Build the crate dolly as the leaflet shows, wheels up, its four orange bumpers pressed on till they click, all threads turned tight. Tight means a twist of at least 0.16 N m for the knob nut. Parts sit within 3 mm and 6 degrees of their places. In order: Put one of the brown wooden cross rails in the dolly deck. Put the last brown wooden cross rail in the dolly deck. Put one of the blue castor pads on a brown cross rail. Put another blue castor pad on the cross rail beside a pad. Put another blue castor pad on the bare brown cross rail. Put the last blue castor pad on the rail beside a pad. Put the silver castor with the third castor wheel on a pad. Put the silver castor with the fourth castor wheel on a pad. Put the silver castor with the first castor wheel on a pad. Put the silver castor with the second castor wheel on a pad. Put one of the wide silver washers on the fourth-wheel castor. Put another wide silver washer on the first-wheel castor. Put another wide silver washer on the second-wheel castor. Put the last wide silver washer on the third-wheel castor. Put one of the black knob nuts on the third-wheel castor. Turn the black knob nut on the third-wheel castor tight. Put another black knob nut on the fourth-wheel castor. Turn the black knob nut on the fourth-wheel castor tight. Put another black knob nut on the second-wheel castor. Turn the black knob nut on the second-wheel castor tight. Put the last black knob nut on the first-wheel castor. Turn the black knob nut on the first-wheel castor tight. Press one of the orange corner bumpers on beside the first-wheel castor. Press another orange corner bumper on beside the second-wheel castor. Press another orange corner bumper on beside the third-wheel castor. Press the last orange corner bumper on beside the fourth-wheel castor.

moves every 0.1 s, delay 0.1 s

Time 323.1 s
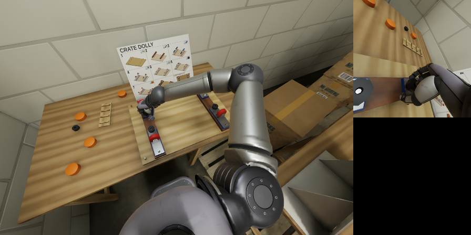C557 R459633339500600500407500538026t512513604i514567606m505537562r491534555e549561320 E477557

R494500503i499499500
R496499500i499497500
hold
Ri500497500
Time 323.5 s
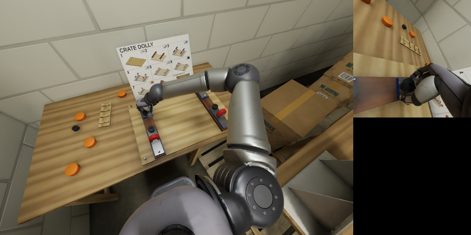C558 R457634342500600500407500538027t512512604i513568606m505537562r491534555e547561320 E477557

hold
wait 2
R502499498
R505499498
R510498503
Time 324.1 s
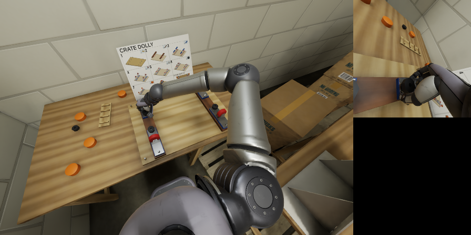C558 R458634342500600500407500538026t512512604i513565606m505537562r491534555e547561320 E477557

R514499508
R518499508
R521500504e520502495
R520499495e522502494
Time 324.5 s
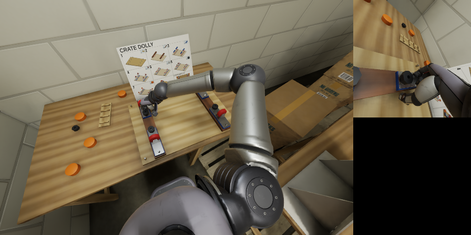C558 R463634344500600500407500538027t512512604i512568606m505537562r491534555e551561319 E477557

R518499488i500496499e520502494
R511499481i501495499
R504499477
R494500476i502497500
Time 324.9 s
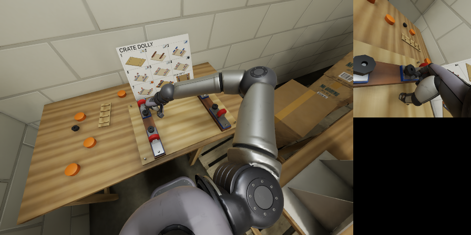C558 R468633341500600500408500539026t512512604i511565605m505537562r491534555e557561317 E477557

R486500478
R480501485
R477501493i501505501
R477501503i500507501
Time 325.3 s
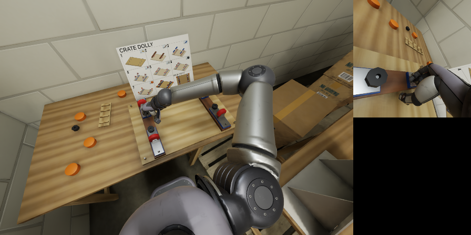C557 R465633335500600500408500538024t512512604i513561605m505537562r491534555e556561318 E477557

R480500511i500505501
R487499517i499504500
R495499520i499503500
R504499520
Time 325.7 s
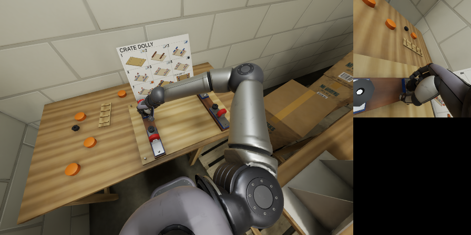C558 R459633339500600500407500538027t512513604i513567605m505537562r491534555e549560320 E477557

R511500517i499499500e509505499
R517499511i500498500e516504497
R520499504e518504496
R520499495i500497500
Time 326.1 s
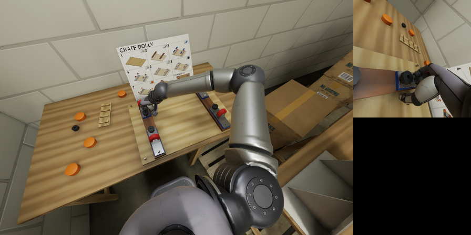C558 R463634344500600500408500538027t512512604i512568605m505537562r491534555e551561319 E477557

R518500487
R512500481
R505499476i501495500
R495499475i502495500
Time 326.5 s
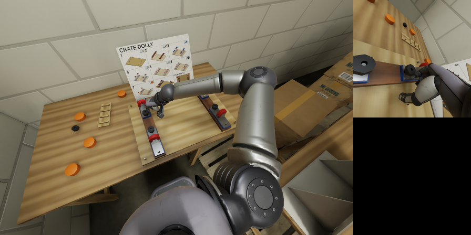C558 R469634341500600500408500539027t512512604i511567605m505537562r491534555e557561317 E477557

R486500477500499499500i502498500
R479501485i502501500
R476501493i501504500
R477501503i500505500
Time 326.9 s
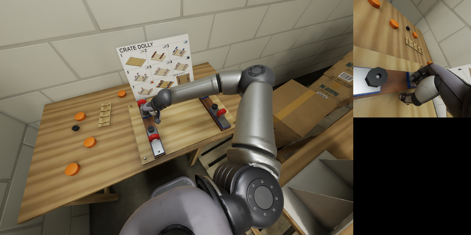C557 R465634335500600500408500538024t512512604i513561605m505537562r491534555e555561318 E477557

R481500511
R487500517i499504500e487504504
R494499520
R504499521i499503500
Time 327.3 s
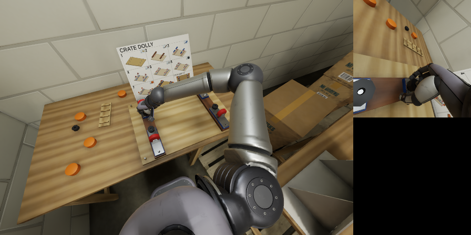C557 R459634339501600500407501538026t512513604i514565605m505537562r491534555e549561320 E477557

R512499519
R518499511i500500501
R521499504i500498500
R520499494i500498500
